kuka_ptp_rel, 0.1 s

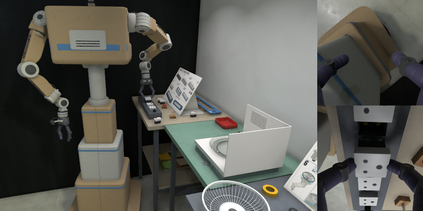R joints 64 34 -108 88 -68 -12 -140, 258 -302 941, -24 -8 -97, 25 -97 2, 38, tips 0 -25 145, 0 29 146. L joints -30 18 -42 73 -1 -46 -77, -55 225 757, -18 -2 -98, 53 84 -11, 58, tips 0 38 146, 0 -37 147. Torso joints 755. Base. Camera -1364 -357 1454, 94 -2 -34, -1 -100 1

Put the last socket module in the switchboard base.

R: PTP_REL {A1 -0.25, A2 -0.22, A3 -0.10, A4 -0.54, A5 0.30, A6 -0.02, A7 -0.29}
R: GRIP(22.6)
L: GRIP(58.8)
